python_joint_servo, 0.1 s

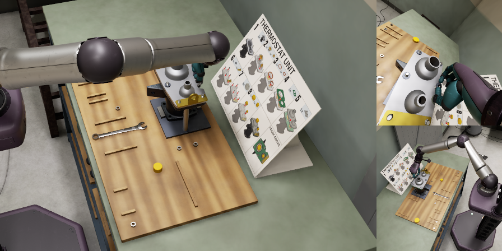R joints 34 69 54 64 -15 58 -81, 655 30 992, 0 0 -100, 17 98 0, 5, tips 17 32 107, 18 60 108, 7 45 62, -10 42 56, -21 42 51. Torso joints 781. Base. Camera 175 -1045 2104, 26 61 -75, 94 -35 5
arm.servo_j([0.587, 1.209, 0.943, 1.122, -0.256, 1.007, -1.407])
arm.gripper.move(0.005)
arm.move_thumb(0.017, 0.032, 0.107)
arm.move_index(0.018, 0.060, 0.108)
arm.move_middle(0.007, 0.045, 0.062)
arm.move_ring(-0.010, 0.042, 0.056)
arm.move_little(-0.021, 0.042, 0.051)
torso.move(0.781)
base.move(0.000, 0.000, 0.000)

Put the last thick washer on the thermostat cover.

arm.servo_j([0.585, 1.218, 0.939, 1.120, -0.258, 1.000, -1.412])
arm.gripper.move(0.000)
arm.move_thumb(0.019, 0.037, 0.104)
arm.move_index(0.019, 0.055, 0.105)
arm.move_ring(-0.010, 0.043, 0.056)
